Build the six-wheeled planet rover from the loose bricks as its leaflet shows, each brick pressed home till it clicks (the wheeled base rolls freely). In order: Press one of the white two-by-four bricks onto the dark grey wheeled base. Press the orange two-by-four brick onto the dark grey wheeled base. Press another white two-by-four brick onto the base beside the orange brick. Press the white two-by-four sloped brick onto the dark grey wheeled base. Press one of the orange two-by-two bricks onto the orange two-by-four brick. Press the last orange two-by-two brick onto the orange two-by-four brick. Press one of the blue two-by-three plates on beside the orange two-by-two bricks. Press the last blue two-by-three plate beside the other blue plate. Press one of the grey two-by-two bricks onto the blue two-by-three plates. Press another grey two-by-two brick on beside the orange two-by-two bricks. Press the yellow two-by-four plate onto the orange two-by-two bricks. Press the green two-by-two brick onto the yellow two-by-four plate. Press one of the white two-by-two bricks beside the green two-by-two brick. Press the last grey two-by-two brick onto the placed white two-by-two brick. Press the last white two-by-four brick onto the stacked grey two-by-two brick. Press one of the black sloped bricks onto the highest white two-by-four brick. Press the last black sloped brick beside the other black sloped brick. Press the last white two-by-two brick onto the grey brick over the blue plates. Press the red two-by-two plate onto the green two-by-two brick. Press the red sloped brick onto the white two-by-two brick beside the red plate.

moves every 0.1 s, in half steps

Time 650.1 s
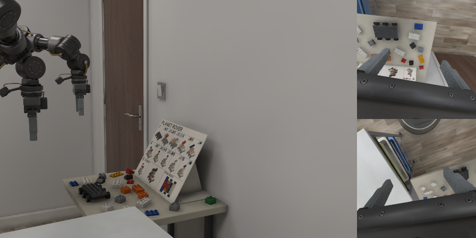C510 R385565549500600500465500593110e388472488 L392562658500600500464500593110e330485666

hold
R500496500 L500494500
R500484500e500484500 L500482500e500484500
R500466500e500466500 L500466500e500466500
R500450500e498452498 L500450498e500452500
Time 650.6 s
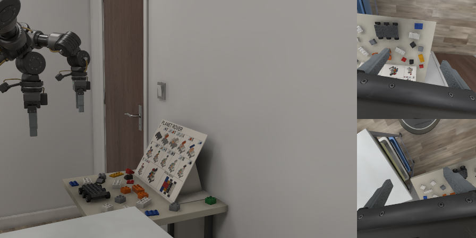C510 R385560549500600500465500593110e388469488 L392557658500600500464500593110e329482666

R498444498e495450497 L498444498e499450496
R498446498e497452496 L498446500e499452496
R500452500e500454498 L500452500e500454498
R500456500e500456502 L500456500e500454500
R500458500e500456502 L500458500e500456500
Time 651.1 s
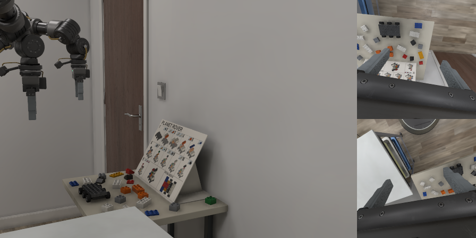C510 R385547549500600500465500593110e388457487 L392545658500600500464500593110e329470665

R500456500e500456502 L500458500e500456502
R500464500e505458503 L500464500e501460504
R500480500e507472505 L500480500e501474506
L500494500
hold
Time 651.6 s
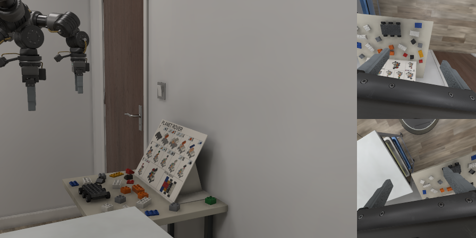C510 R385542549500600500465500593110e389449488 L392539658500600500465500593110e330462666

hold
hold
hold
B500500502
B500500513
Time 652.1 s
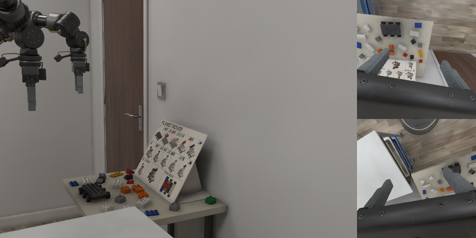C510 R385541549500600500464500593110e388449488 L392539658500600500464500593110e329463666

B500500532
L497500505 B500500551
R495498507 B500500560
B500500563
B500500557
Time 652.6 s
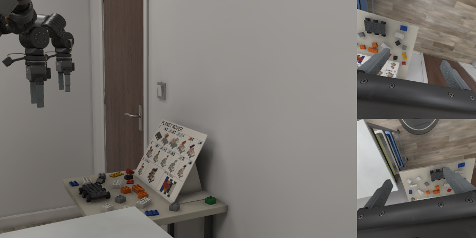C510 R382541568500600500447500585110e396449506 L368539676500600500447500585110e308463671

B500500544
B500500524
B503500508
R505502495 L505498495 B512500500
B525500499
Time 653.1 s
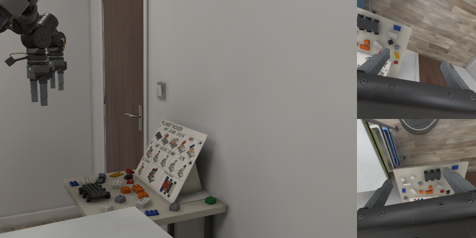C510 R382541574501600501442500582110e400449516 L361538681501600500442500582110e299463673

B538500500
B549500500
B558500501
B564500501
B568500501
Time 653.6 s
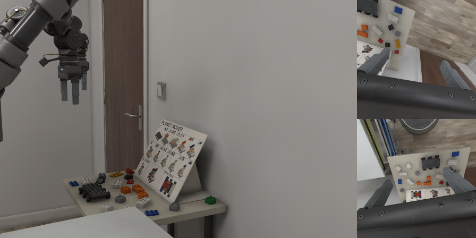C510 R406542591500600500442500582110e421449531 L384539699500600500442500581110e319462688

B568500501
B566500502
L500500500 B561500502
R496498499 B555500501
B545500501
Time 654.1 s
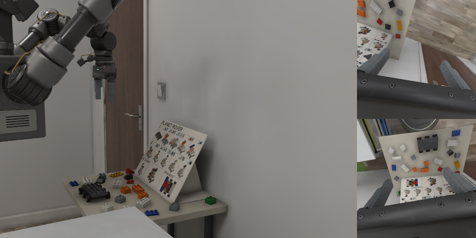C510 R432542610500600500442500581110e448449550 L410539718500600500442500581110e345462707

B533500501
B520500500
hold
hold
hold
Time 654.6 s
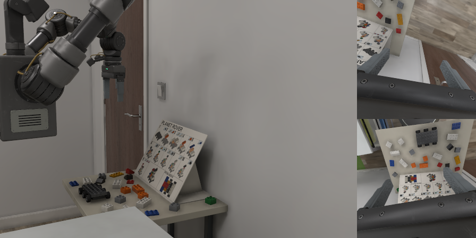C510 R437542614500600500442500581110e456449556 L415539721500600500442500581110e353462713

hold
hold
hold
hold
hold
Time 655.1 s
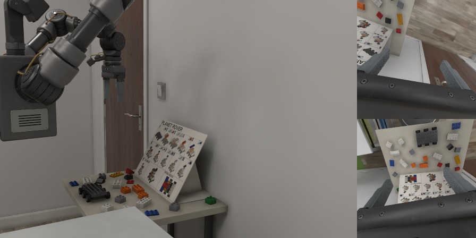C510 R437542614500600500442500581110e456449556 L415539721500600500442500581110e353463713

R506516507 L493510485500516500470
R517536521 L492522473500532500500
R529560533 L494532471500542500500
R533570540 L494536473500542500500
R532574538 L492538473500542500500
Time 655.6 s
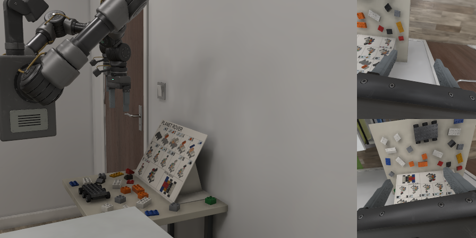C510 R441552619500600500442500581110e460455564 L414544716500600500463500593080e351464714

R527566533 L492536471500542500500
R522550526 L492534471500542500500e501506504
R516536519 L492534471500542500500e501506504
R511518512 L492536471498542500500e503508505
L492538473498542500500e505520515
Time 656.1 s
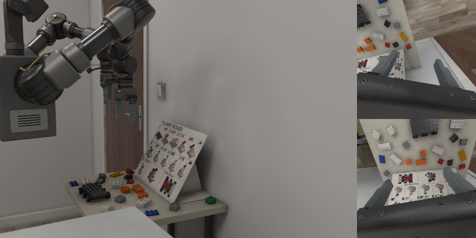C510 R447563626500600500442500581110e464464573 L412555708500600500503500600080e352466716

L493538475500542500500e506528519
L493536475500542500500
L492536473500542500500
L492536473500540500500
L492538473500542500500
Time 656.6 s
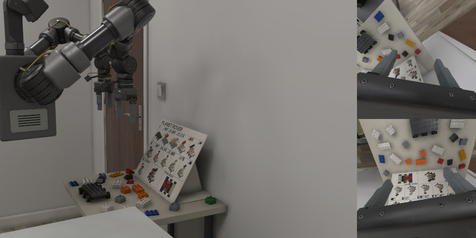C510 R447563626500600500442500581110e464464573 L410563703500600500535500594080e354471719

L493536475500542500500
L493536475500542500500
L493538475500540500500
L494538473500542500500
L492538473500542500500e518512500
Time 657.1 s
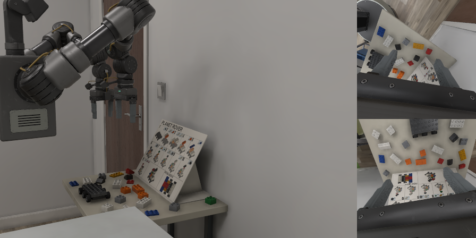C510 R447563626500600500442500581110e464464573 L408573696500600501566500575080e358476720

L493536475500542500500e518512498
L493536475500540500500e520514498
L493538475498540500500e520518500
L493538475498542500500
L493538475500542500500
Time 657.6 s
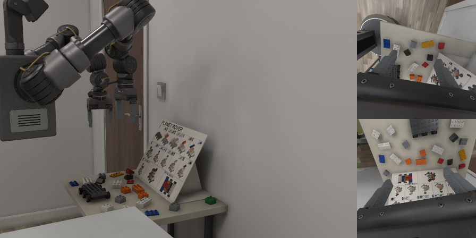C510 R447563626500600500442500581110e464463573 L406583689500600500590500544080e363479720

L495536475500542498500
L492538473500542500500
L493538475500542500500
L493538475500540500500
L493538475500542500500
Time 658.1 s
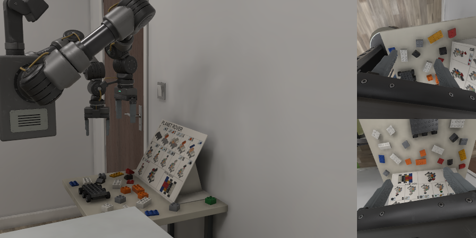C510 R447563626500600500442500581110e464463573 L405593683500600500600500509080e370486719

L492538473500542500500
L492538473500542500500
L493538475500542498500e523544502
L493536475500542500500e523546502
L493538475500542500500e524540497
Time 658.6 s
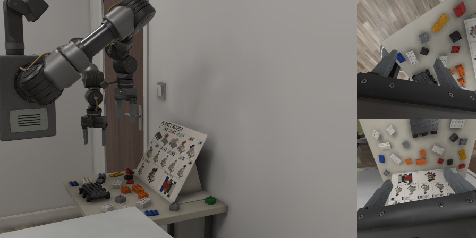C510 R447563626500600500442500581110e464463573 L403601677500600500597500476080e376495718

L495538475500542500500
L495538475500540500500
L492536473500540500500
L493536475500542500500
L493538475500542500500
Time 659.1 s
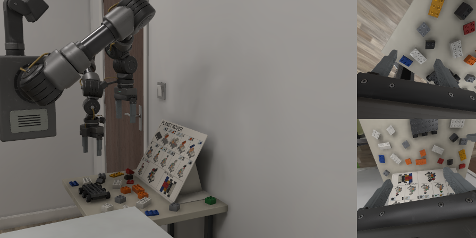C510 R447563626500600500442500581110e464464573 L401611671500600500582500443080e383503715

L493538475500542498500
L493538475500542498500
L492536473500540500500e527532480
L492536473500540500500
L494536473500542500500e518552488
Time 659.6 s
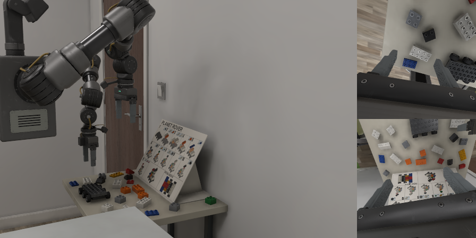C510 R447563626500600500442500581110e464464573 L399621664500600500554500416080e389512711

L493538475500540500500e514558491
L492536473500528500500e516550487
L491532475500516500500
L494518483500508500500
hold
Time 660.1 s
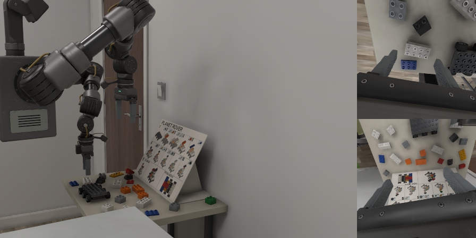C510 R447563626500600500442500581110e464464573 L398628658500600500537500407080e393523708

hold
hold
hold
L500500500
L500508498
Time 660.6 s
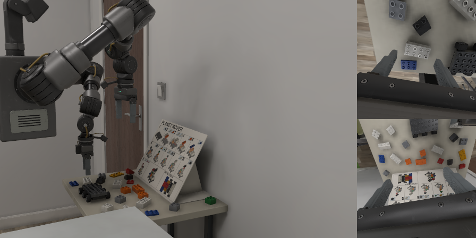C510 R447563626500600500442500581110e464464572 L398628659500600500537500407080e393523708

L502522498
L502534498500498500500
L502538500
L500538500
L500532500
